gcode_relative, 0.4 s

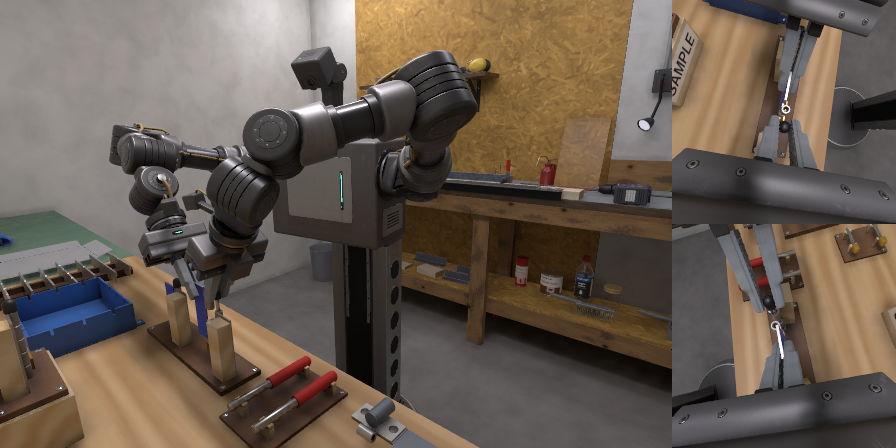R 570 54 129, 10 60 -80, 99 -16 0, 2. L 576 120 146, -9 -52 -85, -99 16 0, 14. Base. Camera 946 622 406, -79 -55 -25, -56 82 -3

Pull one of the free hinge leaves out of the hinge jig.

T1 G91 G1 X-1.1 Y-5.5 Z25.2 A0.0 B0.0 C0.0 S0.0
T2 G91 G1 X-0.4 Y-0.7 Z-18.6 A0.0 B0.1 C0.0 S31.8
